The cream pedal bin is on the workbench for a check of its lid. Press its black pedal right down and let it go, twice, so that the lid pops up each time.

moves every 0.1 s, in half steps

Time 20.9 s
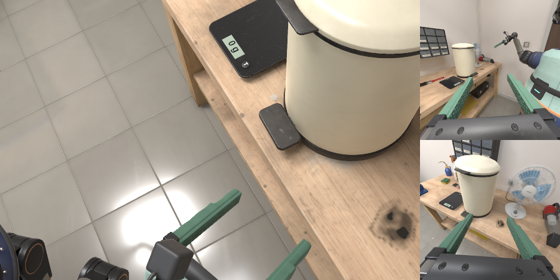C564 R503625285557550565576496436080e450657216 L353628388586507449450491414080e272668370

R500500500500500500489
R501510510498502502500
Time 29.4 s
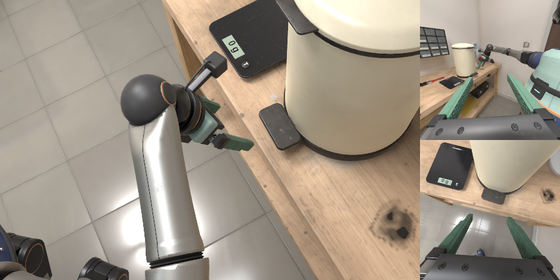C564 R489677338536589527560500420080e476638252 L353628388586507449450491414080e272668370

hold
hold
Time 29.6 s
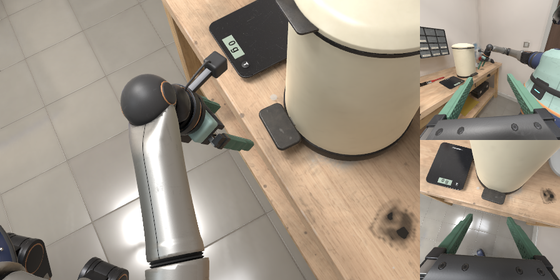C564 R489677338536589527560500420080e476638252 L353628388586507449450491414080e272668370

hold
hold
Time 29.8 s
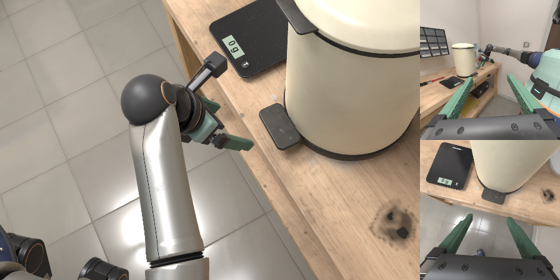C564 R489677338536589527560500420080e476638252 L353628388586507449450491414080e272668370

done
